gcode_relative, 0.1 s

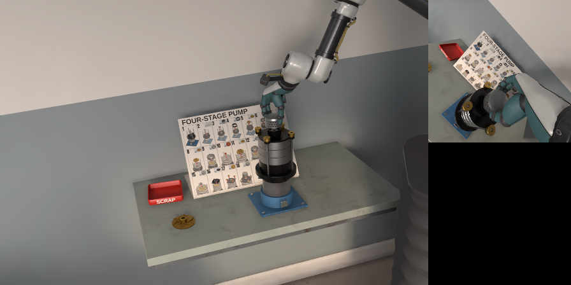R 515 -380 321, 0 0 -100, 72 -70 0, 46, tips 15 16 124, 24 77 125, 5 76 125, -10 42 56, -22 41 51. Base. Camera 259 943 880, 30 -85 -43, -95 -29 -9

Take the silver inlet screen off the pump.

G91 G1 X-0.3 Y-0.8 Z5.9 A0.0 B0.0 C0.0 S31.2
